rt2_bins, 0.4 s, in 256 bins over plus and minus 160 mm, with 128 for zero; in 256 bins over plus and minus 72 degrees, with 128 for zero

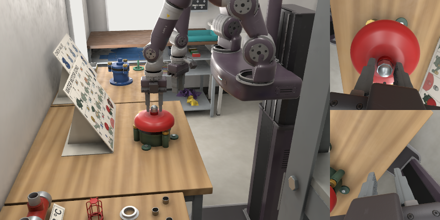R 285 -125 993, 0 0 -100, -69 -73 0, 34. L 408 77 1000, 0 0 -100, 100 -8 0, 37. Base. Camera 487 1242 1545, -9 -90 -43, -99 11 -1

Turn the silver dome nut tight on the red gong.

0 128 128 128 128 128 128 162 128 128 128 128 128 193 154 128 128 128
